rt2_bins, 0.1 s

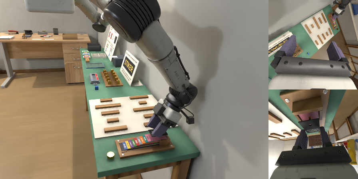R 339 -486 56, -51 0 -86, 0 -100 0, 39. L 362 35 372, 29 -61 -74, -67 -68 30, 94. Base. Camera 84 -975 465, 29 86 -42, 95 -29 6

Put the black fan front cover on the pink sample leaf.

0 128 128 126 128 128 128 176 128 128 128 128 128 128 0 128 128 128
